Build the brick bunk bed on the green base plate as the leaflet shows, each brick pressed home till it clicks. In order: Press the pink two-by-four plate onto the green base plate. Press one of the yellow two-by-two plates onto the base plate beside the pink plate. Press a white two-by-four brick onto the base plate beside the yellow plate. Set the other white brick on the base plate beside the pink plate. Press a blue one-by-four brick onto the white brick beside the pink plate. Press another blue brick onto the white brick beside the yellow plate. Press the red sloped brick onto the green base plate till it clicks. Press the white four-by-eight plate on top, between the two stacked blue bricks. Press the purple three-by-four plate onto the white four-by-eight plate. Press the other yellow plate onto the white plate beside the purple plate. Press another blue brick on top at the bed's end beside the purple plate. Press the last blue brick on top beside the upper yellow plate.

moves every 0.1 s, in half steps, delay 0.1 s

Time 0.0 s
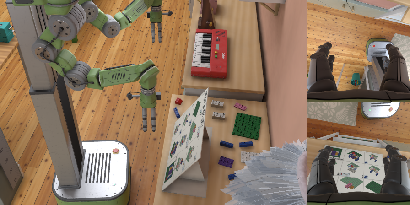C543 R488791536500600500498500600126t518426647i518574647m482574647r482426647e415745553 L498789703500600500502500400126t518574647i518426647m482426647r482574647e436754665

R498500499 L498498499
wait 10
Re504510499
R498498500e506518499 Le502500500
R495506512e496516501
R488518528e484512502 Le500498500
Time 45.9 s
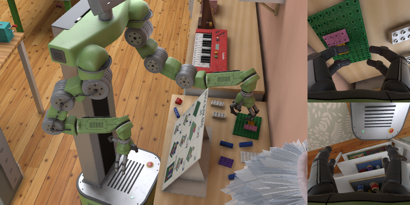C543 R459867537500600500540500592126t518426647i518574647m482574647r482426647e382798539 L604839585502600500428502570042t518529631i518471631m482472630r482528631e532794610

L449492513501570502500
L449492513503570503500
L446490513501570502500
L446490513501570502500
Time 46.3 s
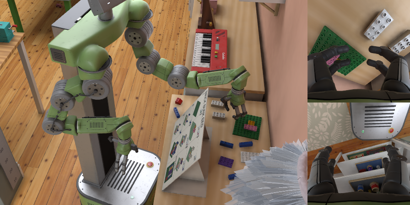C543 R459867537500600500540500592126t518426647i518574647m482574647r482426647e382798539 L593838588501600500473501596041t518529631i518472631m482472630r482528631e522797613

L444490514501566502500
L444492514501560502500
L450492512501548502500
L461494509501530502500
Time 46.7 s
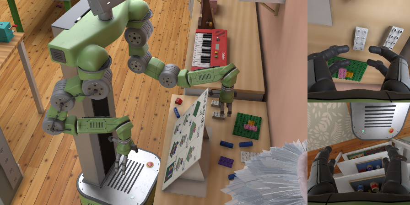C543 R459867537500600500540500592126t518426647i518574647m482574647r482426647e382798539 L580836591501600500520500598041t518529631i518472631m482472630r482528631e512797616

L474496506501514502500
hold
hold
hold
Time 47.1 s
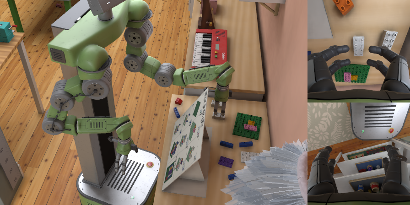C543 R459867537500600500540500592126t518426647i518574647m482574647r482426647e382798539 L578835592501600500524500597041t518529631i518472631m482472630r482528631e509797617

L498500501
hold
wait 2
L497518500
L497538500
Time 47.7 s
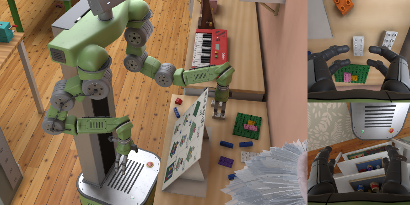C543 R459867537500600500540500592126t518426647i518574647m482574647r482426647e382798539 L578837591500600500523500597041t518529631i518472631m482472630r482528631e509798617

L498542501
L500536500
L500528500
L498520501t500497500i500503500m500502501r500497500
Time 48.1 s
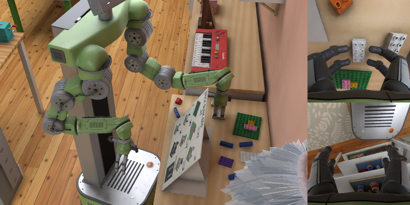C543 R459867537500600500540500592126t518426647i518574647m482574647r482426647e382798539 L578845591500600500524500597041t518529631i518472631m482472630r482528631e508802617

L498512501t500492500i500509500m500508501r500491500
Lt500496500i500503500m500503500r500497500
L500500500498500501500t500498499i500505498m500505498r500495498
L498500501t500495497i500509495m500509495r500491495
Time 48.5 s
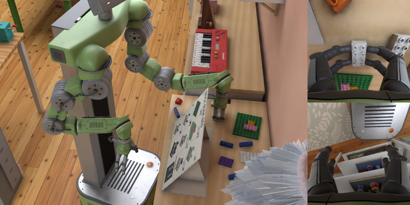C543 R459867537500600500540500592126t518426647i518574647m482574647r482426647e382798539 L578847591500600500524500597031t518523631i518477631m482476631r482523631e508803617

L498500501500500500500t500491495i500515492m500515492r500485492
Li500513494m500514494r500486494
Lt500493497
Lm500512495
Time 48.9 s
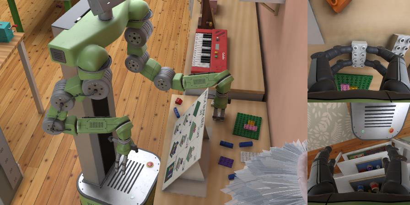C543 R459867537500600500540500592126t518426647i518574647m482574647r482426647e382798539 L578847592500600500524500597026t518522629i518479629m482479629r482521629e508803617

L500498500
L500488500
L503474500
L526458497500502500500
L555450492
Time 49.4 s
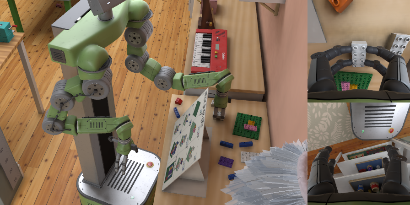C543 R459867537500600500540500592126t518426647i518574647m482574647r482426647e382798539 L580842591500600500524500597026t518522629i518479629m482479629r482521629e511800616

L582464487500504500500
L601486485500508500500
L607494483500508500500
L605496484499506498500e586442479
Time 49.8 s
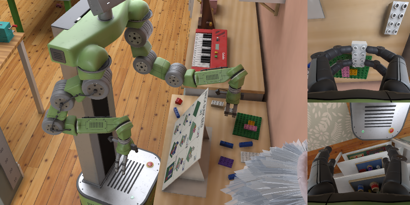C543 R459867537500600500540500592126t518426647i518574647m482574647r482426647e382798539 L601837588498600500528500596026t518522629i518479629m482479629r482521629e530790611

Re500498500 L595500484499506496500e580440481
L581504486499506496500
L555512492
L530518496
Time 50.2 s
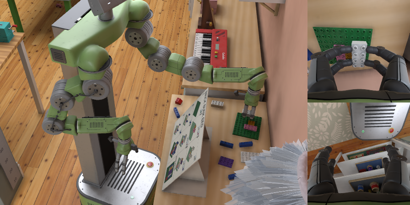C543 R459867537500600500540500592126t518426647i518574647m482574647r482426647e382798539 L619839585499600500532500595026t518522629i518479629m482479629r482521629e546778607

L510514500
hold
hold
hold
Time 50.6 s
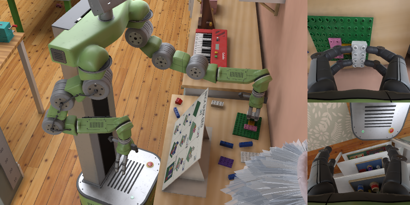C543 R459867537500600500540500592126t518426647i518574647m482574647r482426647e382798539 L620840585500600500532500595026t518522629i518479629m482479629r482521629e546778607

hold
hold
hold
L498508501503498500500
L500516503504496499500
